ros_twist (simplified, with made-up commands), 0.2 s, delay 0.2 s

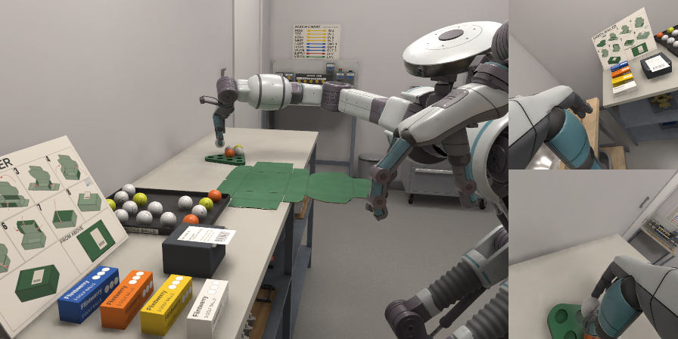R 676 -809 84, 1 1 -100, -2 -100 -1, 22, tips 21 29 153, 22 86 154, 9 56 78. L 518 521 278, 0 0 -100, -100 0 0, 119, tips 21 14 152, 30 -130 154, 6 -130 154. Base. Camera 862 1070 494, -17 -95 -28, -98 18 1

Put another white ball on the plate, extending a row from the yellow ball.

right_twist: {linear: {x: 0.005, y: -0.001, z: -0.088}, angular: {x: -0.03, y: 0.00, z: -0.03}}
right_gripper: {position: 0.007}
right_thumb: {thumb_x: -0.002, thumb_y: -0.025, thumb_z: 0.007}
right_index: {index_x: -0.003, index_y: 0.021, index_z: 0.007}
right_middle: {middle_x: 0.000, middle_y: 0.000, middle_z: 0.000}
left_twist: {linear: {x: 0.000, y: 0.000, z: 0.000}, angular: {x: 0.00, y: 0.00, z: 0.00}}
left_gripper: {position: 0.119}
left_thumb: {thumb_x: 0.000, thumb_y: 0.000, thumb_z: 0.000}
left_index: {index_x: 0.000, index_y: 0.000, index_z: 0.000}
left_middle: {middle_x: 0.000, middle_y: 0.000, middle_z: 0.000}
cmd_vel: {linear: {x: 0.000, y: 0.000}, angular: {z: 0.00}}
